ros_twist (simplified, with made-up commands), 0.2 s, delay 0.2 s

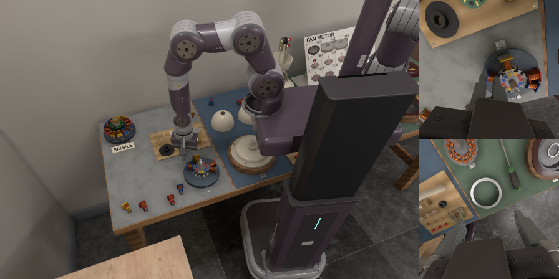R 232 -332 248, 0 0 -100, 0 -100 0, 94. L 72 460 86, 0 0 -100, -24 -97 -1, 15. Base. Camera -665 402 967, 68 -3 -73, -8 -100 -3

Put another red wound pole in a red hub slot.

right_twist: {linear: {x: 0.005, y: -0.002, z: -0.002}, angular: {x: 0.00, y: 0.00, z: 0.00}}
right_gripper: {position: 0.094}
left_twist: {linear: {x: 0.230, y: -0.160, z: 0.000}, angular: {x: -0.04, y: 0.00, z: 0.44}}
left_gripper: {position: 0.015}
cmd_vel: {linear: {x: 0.000, y: 0.000}, angular: {z: 0.00}}
